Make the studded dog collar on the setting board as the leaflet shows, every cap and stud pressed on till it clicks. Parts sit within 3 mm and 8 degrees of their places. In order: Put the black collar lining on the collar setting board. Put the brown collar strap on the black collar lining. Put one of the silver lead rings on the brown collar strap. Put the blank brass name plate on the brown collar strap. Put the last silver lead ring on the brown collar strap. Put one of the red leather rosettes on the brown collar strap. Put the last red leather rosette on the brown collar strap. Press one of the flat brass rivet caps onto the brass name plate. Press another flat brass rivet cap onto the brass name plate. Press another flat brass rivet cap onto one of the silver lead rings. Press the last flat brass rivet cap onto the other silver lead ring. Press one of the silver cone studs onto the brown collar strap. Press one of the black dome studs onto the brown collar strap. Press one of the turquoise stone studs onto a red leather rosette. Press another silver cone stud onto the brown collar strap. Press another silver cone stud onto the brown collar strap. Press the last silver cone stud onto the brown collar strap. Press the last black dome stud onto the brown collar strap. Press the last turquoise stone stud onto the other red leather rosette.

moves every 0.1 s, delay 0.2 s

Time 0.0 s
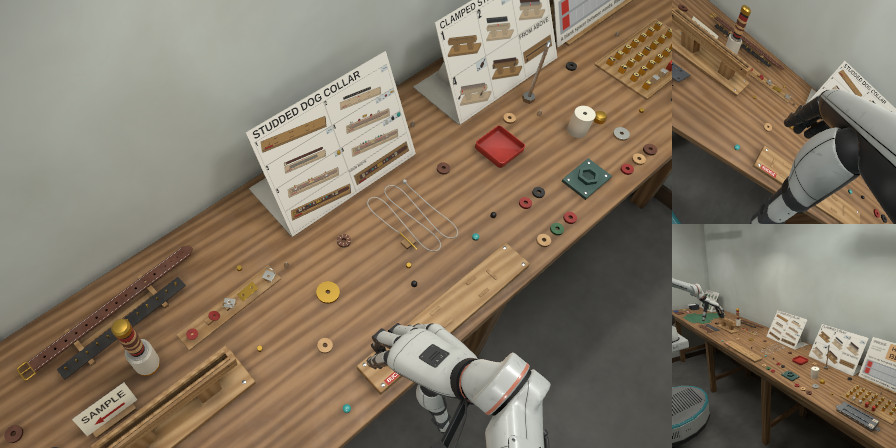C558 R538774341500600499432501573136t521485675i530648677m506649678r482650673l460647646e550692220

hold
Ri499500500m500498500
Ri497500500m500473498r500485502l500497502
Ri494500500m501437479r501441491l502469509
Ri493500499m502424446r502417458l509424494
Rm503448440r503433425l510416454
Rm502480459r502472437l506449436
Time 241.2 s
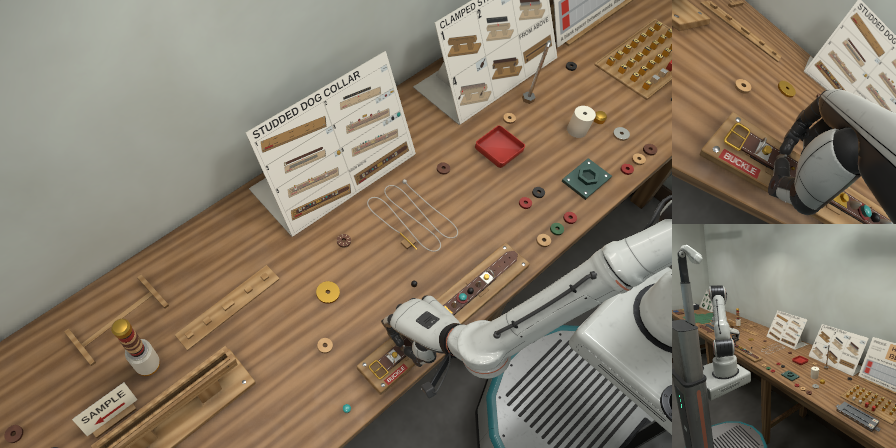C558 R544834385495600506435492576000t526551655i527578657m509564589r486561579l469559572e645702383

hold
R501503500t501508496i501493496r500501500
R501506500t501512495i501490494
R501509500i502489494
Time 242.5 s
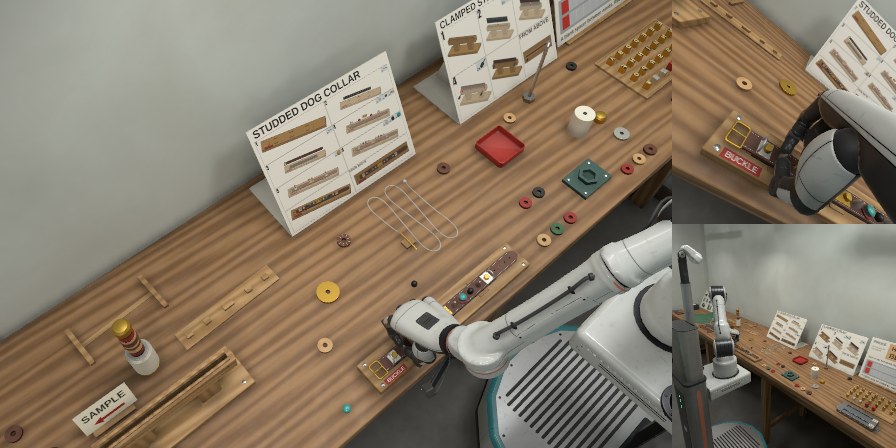C558 R544835385495600505435493576000t525551653i526579656m509564589r486561580l469559572e644703383

Rt500497500i500503500
Rt500494501i499507500m500499502r500499502l500499502
Rt500493502i499509501m500499508r500500505
Rt499493502i498508501m500497511r500499506l501498507
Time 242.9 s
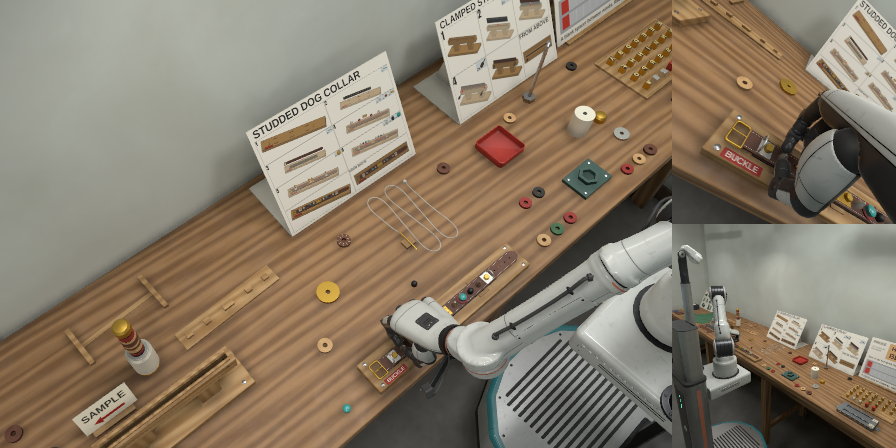C558 R544836385495600505435493576005t525548653i526583655m509564590r486561580l469559573e644703383

R502499500t499493502i498505501m500499510r500499504l501499505
R502492500t499494503i500500501m500500507r500496506l500499503
R502484501i500498500m500500503r500497505l501498504
R501477503t500501501i500497500m500500503r500498505l501498504
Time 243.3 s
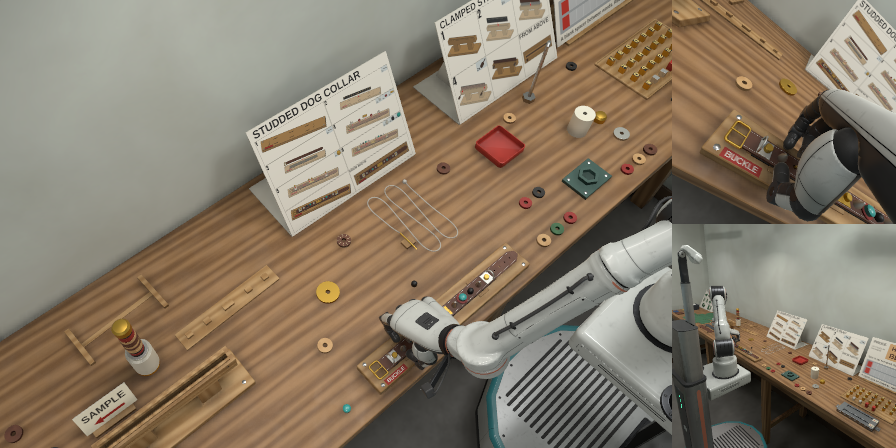C558 R545834385495600506435493576015t524540655i524591657m509562603r486557589l469557579e645702383

R502475505500499500500t500505499r500500503
R502475508500496500500i500499500r500500503l500500502
R503474513500492500500t500503499l500501502
R505470523500486500500
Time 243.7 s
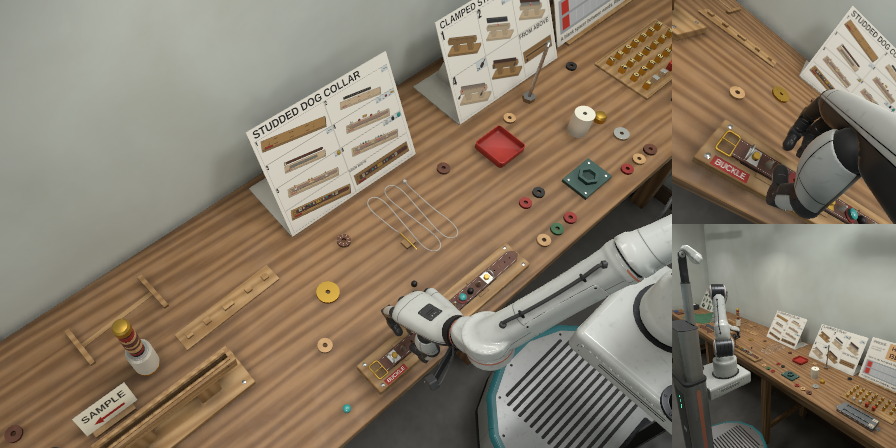C558 R545825387495600505433492574011t524543655i525589657m509561605r486557593l470555583e651698386

R508465533500482500500
R508464536500481500500
R508466534500481500500
R507473529500484500500
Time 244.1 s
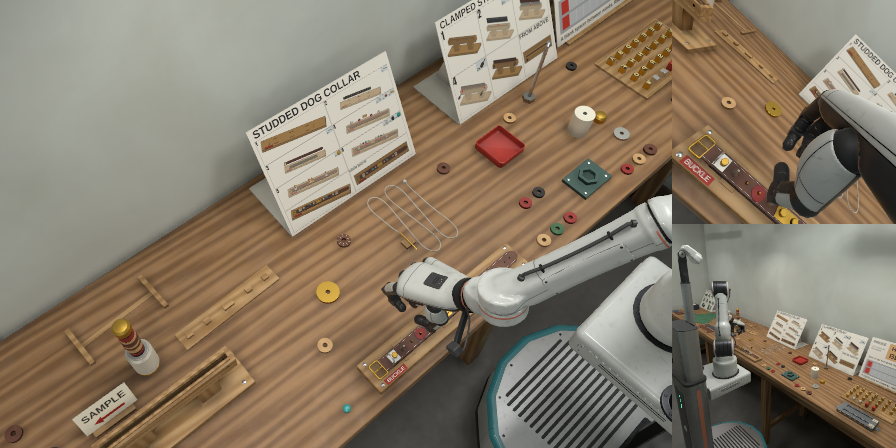C558 R547811399494600504417493555009t524545654i525589657m509561605r486557594l469556585e666691394

R505481525500488501500
R505487522500490501500
R505488521501490500500
R505491520501491500500
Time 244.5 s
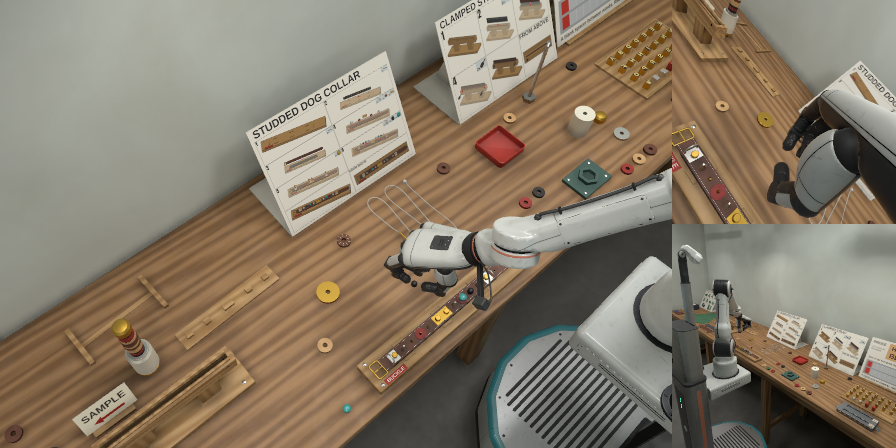C558 R549803410493600502407493537009t524545654i525589657m509561605r486557594l469556585e676689398

R504498518500492500500
R504503517500493500500
R504504517500493500500
R504504516500493500500
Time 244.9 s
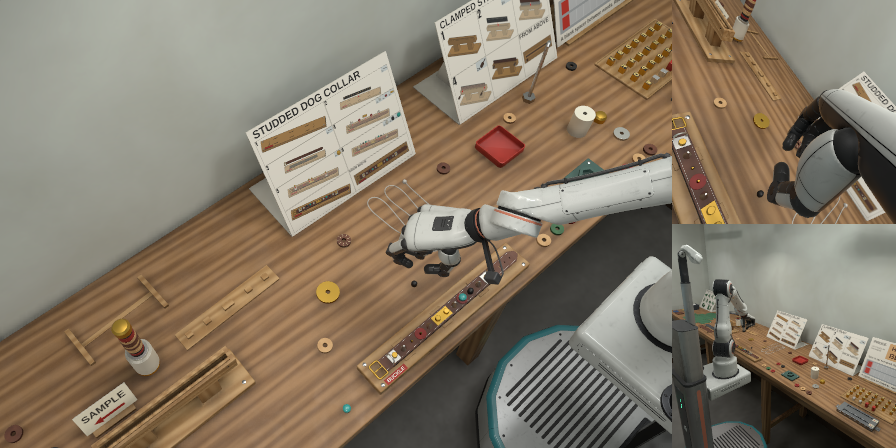C558 R551801418493600502403493525009t524545654i525589657m509561605r486557594l469556585e678689399

R504504516500493500500
R504507514500493500500
R504513511500492500500
R503517508501492500500
